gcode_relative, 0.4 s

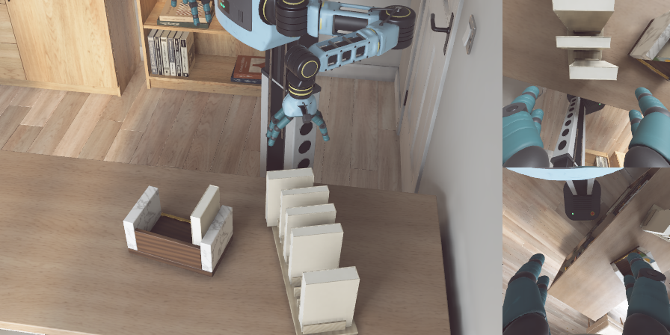R 282 46 507, 0 0 -100, 0 100 0, 112, tips 19 -66 131, 19 66 131, -19 66 131, -19 -66 131. L 204 457 300, 0 0 -100, 91 -42 0, 112, tips 18 74 126, 19 -72 127, -19 -72 127, -19 72 127. Base. Camera 1015 1473 1299, -42 -64 -65, -84 55 0

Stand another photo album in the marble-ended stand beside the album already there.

T2 G91 G1 X5.6 Y-2.8 Z-25.7
T2 M100 (thumb) 0.0 1.0 -0.4
